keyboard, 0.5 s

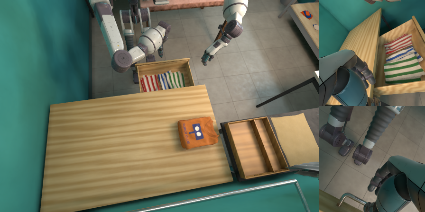R 47 1066 869, 9 81 -59, -10 59 80, 28, tips 21 34 153, 30 82 155, 6 83 154. L 389 893 682, 2 99 -15, 82 7 56, 34, tips 21 -31 153, 30 -85 154, 5 -85 154. Base. Camera 1814, 3 94 33, 100 -3 0

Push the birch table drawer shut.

R> d3 f31 s18 k1 q1 x1 L> d20 r2 w7 k1 q4
